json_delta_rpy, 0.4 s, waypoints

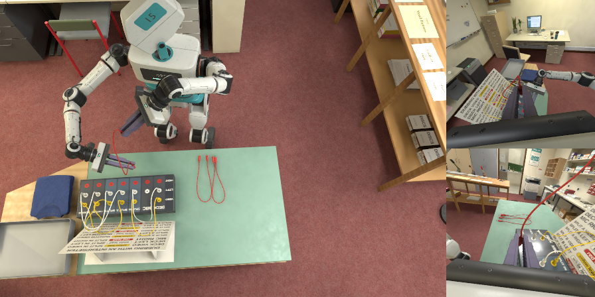R 589 -61 179, -1 90 -44, 100 3 3, 11. L 565 3 530, 45 -66 -60, -82 -57 0, 11. Base. Camera 962 401 1507, -37 -3 -93, -15 99 2

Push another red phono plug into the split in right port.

{"right": {"position": {"x": 54.0, "y": -1.2, "z": 31.3}, "rotation": {"roll": -1.5, "pitch": 0.7, "yaw": -16.4}, "grip": 0.00}, "left": {"position": {"x": 56.6, "y": 22.4, "z": -133.8}, "rotation": {"roll": 9.3, "pitch": 6.6, "yaw": 6.7}, "grip": 0.00}, "base": {"forward": -0.1, "left": 0.0, "turn_left": 0.0}}
